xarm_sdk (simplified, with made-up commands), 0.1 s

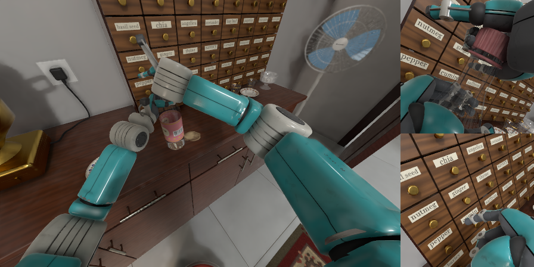R 526 1 255, 69 68 -27, 70 -71 0, 33, tips 10 -3 82, 14 65 83, 4 15 50, -5 12 49, -19 65 70. L 496 -45 193, 30 -95 0, -94 -29 -18, 17, tips 12 -11 81, 14 -39 81, 3 -37 82, -8 -45 80, -19 -60 71. Camera 131 -24 377, 71 -20 -68, -27 -96 0
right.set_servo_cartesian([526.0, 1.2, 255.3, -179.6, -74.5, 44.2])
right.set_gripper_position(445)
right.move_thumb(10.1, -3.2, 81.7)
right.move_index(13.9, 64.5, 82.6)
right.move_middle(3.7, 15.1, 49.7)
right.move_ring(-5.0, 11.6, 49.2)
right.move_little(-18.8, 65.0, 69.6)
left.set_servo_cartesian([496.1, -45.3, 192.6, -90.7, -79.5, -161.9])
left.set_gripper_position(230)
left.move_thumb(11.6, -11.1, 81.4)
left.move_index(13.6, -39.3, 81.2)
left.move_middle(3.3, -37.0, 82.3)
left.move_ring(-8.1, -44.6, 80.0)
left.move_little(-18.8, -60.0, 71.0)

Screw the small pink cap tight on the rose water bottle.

right.set_servo_cartesian([527.1, 0.7, 255.5, -179.4, -74.9, 42.8])
right.set_gripper_position(453)
right.move_thumb(10.1, -4.1, 81.8)
right.move_index(13.8, 65.6, 82.6)
right.move_middle(3.6, 16.5, 50.3)
right.move_ring(-5.5, 13.0, 49.8)
right.move_little(-18.7, 66.1, 69.2)
left.set_servo_cartesian([497.8, -43.6, 188.7, -89.5, -79.8, -162.0])
left.set_gripper_position(207)
left.move_thumb(11.7, -9.8, 81.9)
left.move_index(13.2, -39.8, 81.2)
left.move_middle(2.2, -38.0, 82.3)
left.move_ring(-7.6, -45.6, 80.0)
left.move_little(-18.9, -58.4, 71.0)
